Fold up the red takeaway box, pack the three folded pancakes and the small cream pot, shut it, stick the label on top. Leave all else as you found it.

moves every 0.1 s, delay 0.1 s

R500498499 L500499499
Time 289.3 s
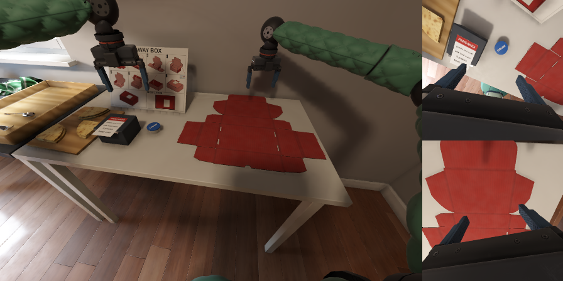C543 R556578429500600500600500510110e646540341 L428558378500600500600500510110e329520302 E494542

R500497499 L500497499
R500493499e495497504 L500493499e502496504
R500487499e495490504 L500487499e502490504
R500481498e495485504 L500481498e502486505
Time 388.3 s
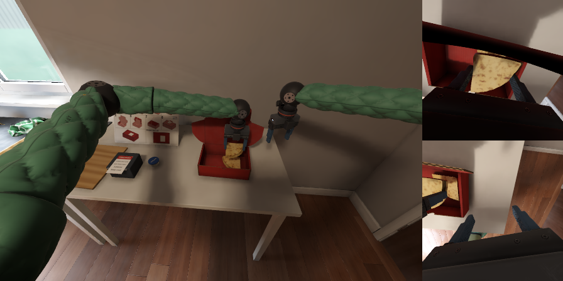C539 R574610391500600500597500523084e665538305 L527630399499600500599501487081e406550368 E505538

hold
hold
hold
L498500500
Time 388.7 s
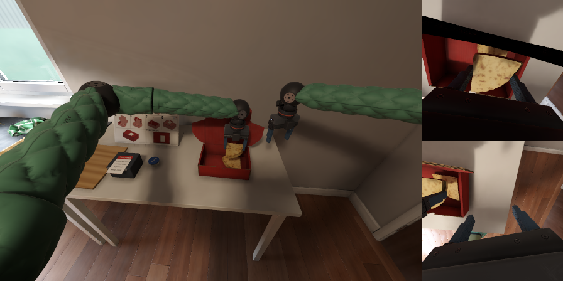C539 R574610391500600500597500523084e666538305 L527630399500600500599500487081e407550368 E505538

L497501500
hold
hold
hold
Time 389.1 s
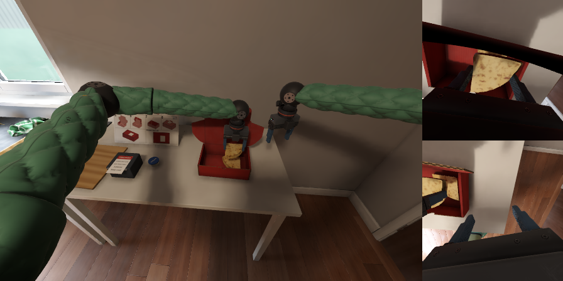C539 R574610391500600500597500523084e666538305 L527631399500600500599500487081e406551368 E505538

L499515499
L499533499
L499540499e510525502
L500538499e509524501
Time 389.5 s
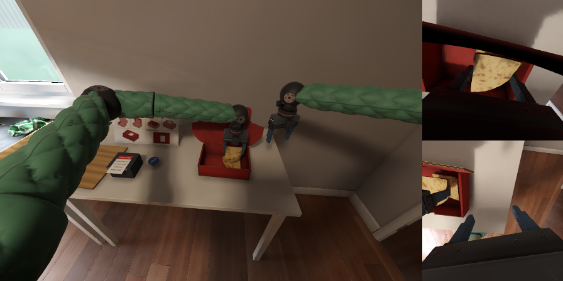C539 R574610392500600500597500523084e666538306 L527638399500600500599500487081e407555368 E505538

L499530499e509521501
L499520499e508515501
L499510499
hold
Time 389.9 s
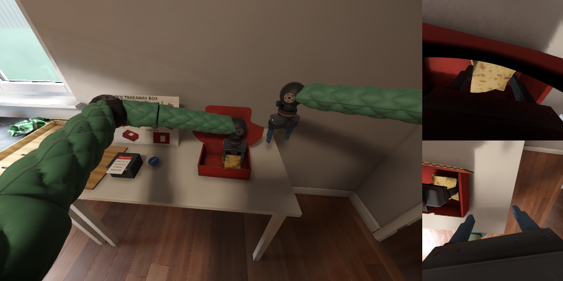C539 R574610391500600500597500523084e666538305 L527652399500600500599500487081e409562368 E505538

hold
hold
L498501499500500500515
hold
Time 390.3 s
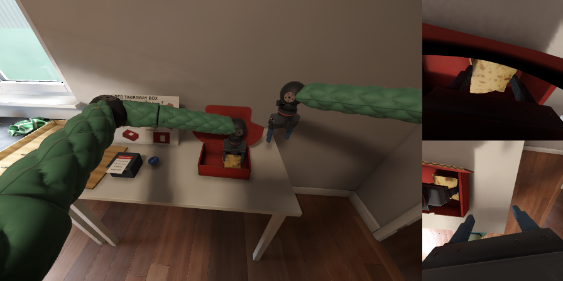C539 R574610392500600500597500523084e666538306 L527652399500600500599500487081e409562369 E505538

hold
hold
L499494499
L499475499
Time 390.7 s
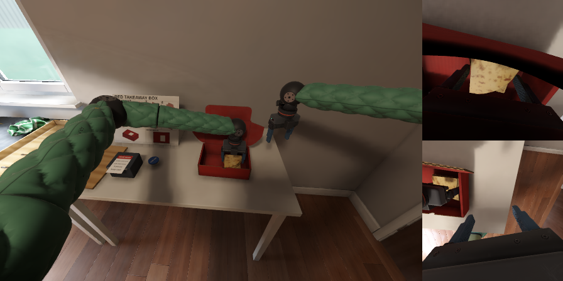C539 R574610392500600500597500523084e666538305 L527653399501600500599500487096e409562368 E505538

L498456499
L496447499e497476500
Re496503506 L490450498e493476499
L471464498e478483494
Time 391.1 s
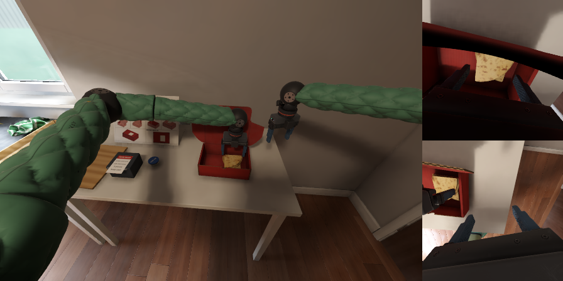C539 R574610391500600500597500523084e666538305 L526637399500600501599500487096e406554368 E505538

L452480499
L440489499
L437492498e450499481
L440495497e455498480
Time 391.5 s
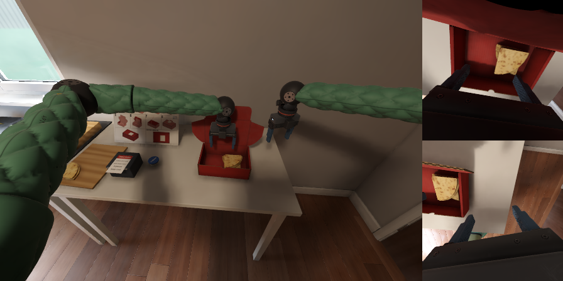C539 R574610392500600500597500523084e665538306 L508626399500600501599500487096e388548362 E505538

Re496501505 L440495497e456500479
L440496497e457503476
L438494498e454501472
L439497497e459504472
